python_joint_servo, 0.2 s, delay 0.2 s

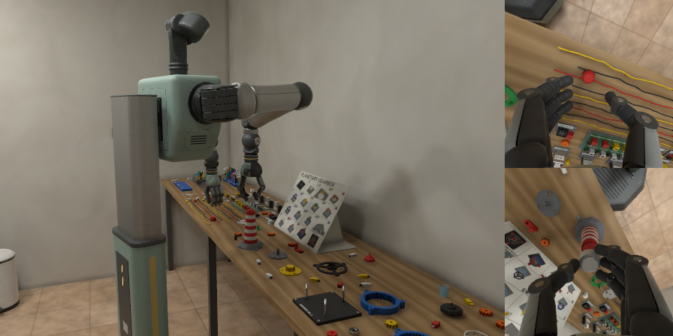R joints 96 -1 -109 101 -70 2 57, 400 69 215, -1 0 -100, -71 71 1, 29, tips 0 -23 145, 23 17 146, 0 24 147, -23 17 146. L joints 86 66 -121 85 -55 1 20, 466 501 100, 0 0 -100, -1 100 0, 49, tips 0 34 145, 23 -32 147, 0 -33 147, -23 -32 146. Torso joints 845. Base. Camera -599 -1323 602, 58 80 -15, 81 -59 -1
right.servo_j([1.669, -0.019, -1.910, 1.769, -1.214, 0.034, 0.991])
right.gripper.move(0.029)
right.move_thumb(0.000, -0.023, 0.145)
right.move_index(0.023, 0.017, 0.146)
right.move_middle(0.000, 0.024, 0.147)
right.move_ring(-0.023, 0.017, 0.146)
left.servo_j([1.502, 1.160, -2.114, 1.488, -0.958, 0.019, 0.356])
left.gripper.move(0.049)
left.move_thumb(0.000, 0.034, 0.145)
left.move_index(0.023, -0.032, 0.147)
left.move_middle(0.000, -0.033, 0.147)
left.move_ring(-0.023, -0.032, 0.146)
torso.move(0.845)
base.move(0.000, 0.000, 0.000)

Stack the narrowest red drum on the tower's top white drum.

right.servo_j([1.604, -0.044, -1.963, 1.723, -1.179, -0.028, 0.970])
right.gripper.move(0.014)
right.move_thumb(0.000, -0.017, 0.143)
right.move_index(0.023, 0.016, 0.145)
right.move_middle(0.000, 0.013, 0.144)
right.move_ring(-0.023, 0.016, 0.146)
left.servo_j([1.334, 1.061, -2.112, 1.339, -0.809, 0.043, 0.342])
left.gripper.move(0.042)
left.move_thumb(0.000, 0.031, 0.145)
left.move_index(0.023, -0.030, 0.148)
left.move_middle(0.000, -0.029, 0.147)
left.move_ring(-0.023, -0.029, 0.146)
